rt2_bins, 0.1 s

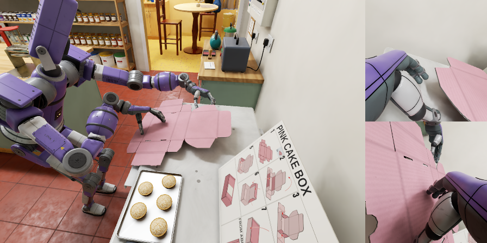R 542 -16 17, 54 -35 -77, 76 60 26, 96, tips 14 -12 123, 21 105 124, 4 106 125, -13 107 122. L 786 155 39, 16 -87 -47, -98 -10 -16, 63, tips 15 -8 124, 21 -86 125, 4 -85 125, -12 -86 122. Base. Camera 777 -663 593, -10 77 -63, 99 13 0

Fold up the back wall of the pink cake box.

0 128 128 128 128 128 128 0 128 128 128 128 128 128 128 128 128 128 128 128 128 128 128 128 128 128 88 128 128 128 128 128 128 128 128 128 128 128 128 128 128 128
